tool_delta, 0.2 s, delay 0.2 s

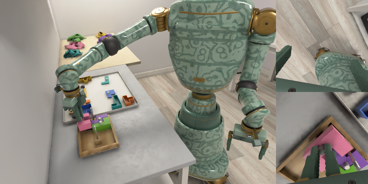R -302 527 706, 1 100 0, 23 0 97, 11. L 401 664 583, 0 100 0, -89 0 46, 110. Base. Camera 1373, -4 51 86, 100 7 0

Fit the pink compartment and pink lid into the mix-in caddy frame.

R500499509500500500489 L500500500
